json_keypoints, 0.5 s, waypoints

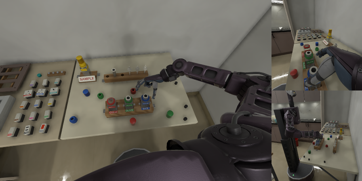R 392 -169 154, -40 50 -77, 75 66 3, 81, tips 13 -8 104, 20 86 105, 5 88 105, -9 34 55, -18 33 50. Base. Head -19 58. Camera 115 -26 660, 51 -17 -84, -32 -95 0
{"arm": {"points": [440.2, -229.0, 245.9, 354.1, -201.9, 152.2, 429.9, -135.9, 155.6], "thumb": [12.7, -7.7, 103.8], "index": [19.9, 85.6, 104.6], "middle": [5.5, 87.6, 105.1], "ring": [-8.5, 33.9, 55.1], "little": [-18.1, 33.2, 49.8]}, "base": [0.0, 0.0, 0.000], "head": [-0.325, 1.004]}

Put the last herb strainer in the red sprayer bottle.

{"arm": {"points": [526.0, -152.4, 264.3, 471.6, -142.1, 153.1, 515.0, -95.1, 154.7], "thumb": [12.7, 11.7, 104.5], "index": [19.8, 67.0, 105.1], "middle": [5.4, 70.1, 105.1], "ring": [-8.6, 33.9, 55.3], "little": [-18.1, 33.4, 49.6]}, "base": [-0.1, 0.1, 0.000], "head": [-0.323, 1.005]}
